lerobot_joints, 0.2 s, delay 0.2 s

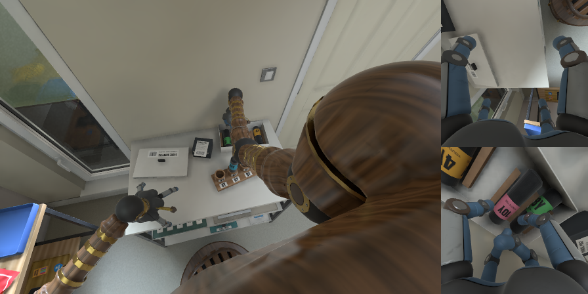R joints 20 35 18 53 -10 -86 -93, 694 -573 95, 0 0 -100, 51 86 0, 24, tips 0 -69 179, 22 0 179, 0 -26 114, -23 0 179. L joints 64 41 -122 125 20 -84 74, 476 49 202, 30 -15 -94, -95 -7 -30, 195, tips 0 110 179, 110 0 179, 0 -110 179, -110 0 179. Torso joints 617. Base. Camera 95 -43 1050, 45 -33 -83, -58 -81 0
{"right_j1.pos": 19.6, "right_j2.pos": 34.7, "right_j3.pos": 18.4, "right_j4.pos": 52.6, "right_j5.pos": -10.2, "right_j6.pos": -85.7, "right_j7.pos": -93.3, "right_grip.pos": 12, "right_thumb_x.pos": 0.0, "right_thumb_y.pos": -69.4, "right_thumb_z.pos": 179.2, "right_index_x.pos": 22.5, "right_index_y.pos": 0.3, "right_index_z.pos": 178.7, "right_middle_x.pos": 0.1, "right_middle_y.pos": -25.8, "right_middle_z.pos": 113.7, "right_ring_x.pos": -22.8, "right_ring_y.pos": 0.0, "right_ring_z.pos": 179.0, "left_j1.pos": 64.2, "left_j2.pos": 41.1, "left_j3.pos": -122.3, "left_j4.pos": 125.1, "left_j5.pos": 20.0, "left_j6.pos": -84.3, "left_j7.pos": 73.6, "left_grip.pos": 100, "left_thumb_x.pos": 0.0, "left_thumb_y.pos": 109.8, "left_thumb_z.pos": 178.8, "left_index_x.pos": 109.8, "left_index_y.pos": 0.0, "left_index_z.pos": 178.8, "left_middle_x.pos": 0.0, "left_middle_y.pos": -109.8, "left_middle_z.pos": 178.8, "left_ring_x.pos": -109.8, "left_ring_y.pos": 0.0, "left_ring_z.pos": 178.8, "t1.pos": 617.3, "forward.pos": 0.0, "left.pos": 0.0, "turn_left.pos": 0.0}

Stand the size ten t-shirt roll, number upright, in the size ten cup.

{"right_j1.pos": 20.0, "right_j2.pos": 35.3, "right_j3.pos": 18.3, "right_j4.pos": 49.8, "right_j5.pos": -10.3, "right_j6.pos": -83.4, "right_j7.pos": -93.1, "right_grip.pos": 12, "right_thumb_x.pos": 0.0, "right_thumb_y.pos": -69.5, "right_thumb_z.pos": 179.2, "right_index_x.pos": 22.6, "right_index_y.pos": -0.2, "right_index_z.pos": 178.4, "right_middle_x.pos": 0.1, "right_middle_y.pos": -25.7, "right_middle_z.pos": 113.7, "right_ring_x.pos": -21.7, "right_ring_y.pos": 0.0, "right_ring_z.pos": 179.3, "left_j1.pos": 64.2, "left_j2.pos": 41.1, "left_j3.pos": -122.3, "left_j4.pos": 125.1, "left_j5.pos": 20.0, "left_j6.pos": -84.3, "left_j7.pos": 73.6, "left_grip.pos": 100, "left_thumb_x.pos": 0.0, "left_thumb_y.pos": 109.8, "left_thumb_z.pos": 178.8, "left_index_x.pos": 109.8, "left_index_y.pos": 0.0, "left_index_z.pos": 178.8, "left_middle_x.pos": 0.0, "left_middle_y.pos": -109.8, "left_middle_z.pos": 178.8, "left_ring_x.pos": -109.8, "left_ring_y.pos": 0.0, "left_ring_z.pos": 178.8, "t1.pos": 617.3, "forward.pos": -0.1, "left.pos": -0.1, "turn_left.pos": 0.0}
